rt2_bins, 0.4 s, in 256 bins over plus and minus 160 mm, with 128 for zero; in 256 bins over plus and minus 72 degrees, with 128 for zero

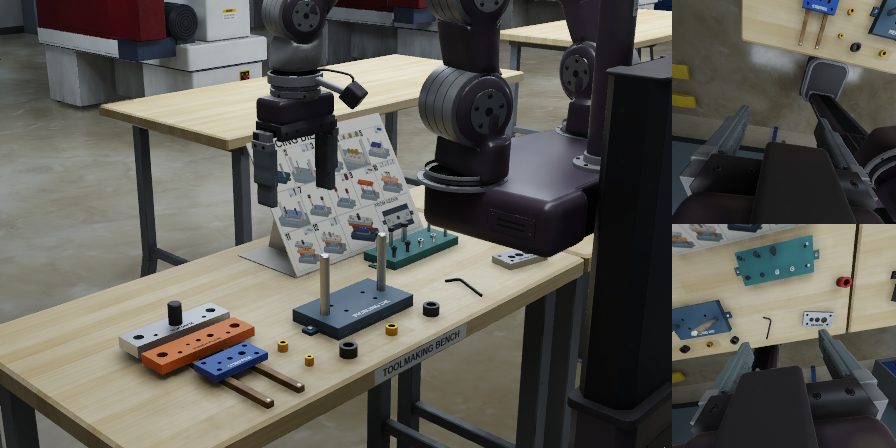R 407 -276 298, 0 0 -100, 0 -100 0, 94. L 143 439 390, 0 0 -100, 0 -100 0, 94. Base. Camera -681 1221 736, 66 -68 -33, -72 -69 0

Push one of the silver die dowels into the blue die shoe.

0 137 119 113 128 128 126 109 128 128 128 128 128 128 0 128 128 128
